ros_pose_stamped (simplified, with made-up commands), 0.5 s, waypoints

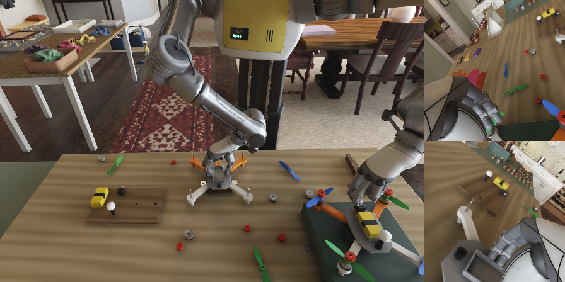R 383 -27 877, 1 -1 -100, 37 -93 2, 36, tips 15 27 133, 26 79 135, 7 79 135, -12 46 60. L 494 396 1039, 1 0 -100, -77 64 -1, 31, tips 15 -27 134, 25 -74 135, 7 -74 135, -11 -44 71. Base. Camera 1029 220 1532, -74 -31 -59, -37 93 -3
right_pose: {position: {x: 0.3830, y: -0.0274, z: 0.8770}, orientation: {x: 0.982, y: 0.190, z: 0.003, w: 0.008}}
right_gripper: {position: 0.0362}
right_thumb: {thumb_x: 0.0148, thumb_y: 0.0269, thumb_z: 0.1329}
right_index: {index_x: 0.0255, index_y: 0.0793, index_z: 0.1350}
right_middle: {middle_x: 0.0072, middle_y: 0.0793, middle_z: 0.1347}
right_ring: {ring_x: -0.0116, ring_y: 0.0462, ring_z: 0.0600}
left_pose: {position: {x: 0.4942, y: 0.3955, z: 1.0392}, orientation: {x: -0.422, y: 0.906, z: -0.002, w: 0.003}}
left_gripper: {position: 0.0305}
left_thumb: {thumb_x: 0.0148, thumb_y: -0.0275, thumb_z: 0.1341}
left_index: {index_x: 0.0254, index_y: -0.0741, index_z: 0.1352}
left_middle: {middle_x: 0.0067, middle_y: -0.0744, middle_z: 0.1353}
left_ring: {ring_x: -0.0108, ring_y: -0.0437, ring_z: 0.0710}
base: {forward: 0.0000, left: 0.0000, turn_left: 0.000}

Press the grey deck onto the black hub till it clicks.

right_pose: {position: {x: 0.3839, y: -0.0281, z: 0.8829}, orientation: {x: 0.982, y: 0.185, z: 0.004, w: 0.022}}
right_gripper: {position: 0.0219}
right_thumb: {thumb_x: 0.0161, thumb_y: 0.0456, thumb_z: 0.1294}
right_index: {index_x: 0.0244, index_y: 0.0683, index_z: 0.1331}
right_middle: {middle_x: 0.0069, middle_y: 0.0699, middle_z: 0.1326}
right_ring: {ring_x: -0.0116, ring_y: 0.0463, ring_z: 0.0600}
left_pose: {position: {x: 0.4958, y: 0.3957, z: 1.0393}, orientation: {x: -0.422, y: 0.906, z: -0.002, w: 0.003}}
left_thumb: {thumb_x: 0.0145, thumb_y: -0.0268, thumb_z: 0.1340}
left_index: {index_x: 0.0254, index_y: -0.0733, index_z: 0.1352}
left_middle: {middle_x: 0.0067, middle_y: -0.0750, middle_z: 0.1353}
left_ring: {ring_x: -0.0110, ring_y: -0.0435, ring_z: 0.0704}
base: {forward: 0.0000, left: -0.0002, turn_left: 0.000}
